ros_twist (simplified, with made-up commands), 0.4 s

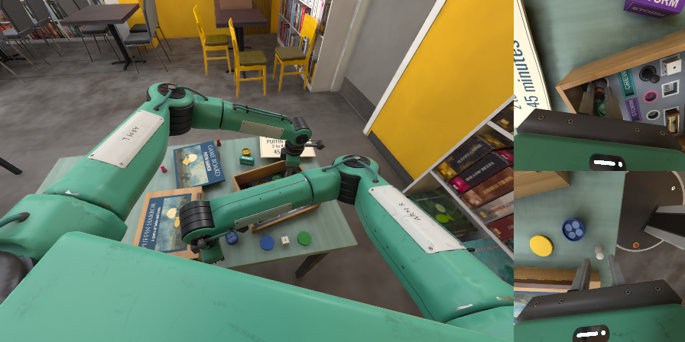R 258 172 68, 0 0 -100, -83 -56 0, 30. L 621 -8 53, 0 0 -100, -100 -8 0, 18. Base. Camera 130 19 646, 61 14 -78, 22 -98 0

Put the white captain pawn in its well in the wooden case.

right_twist: {linear: {x: -0.002, y: -0.003, z: -0.004}, angular: {x: 0.00, y: 0.00, z: 0.00}}
right_gripper: {position: 0.030}
left_twist: {linear: {x: 0.000, y: -0.002, z: -0.006}, angular: {x: 0.00, y: 0.00, z: 0.00}}
left_gripper: {position: 0.014}
cmd_vel: {linear: {x: 0.000, y: 0.000}, angular: {z: 0.000}}
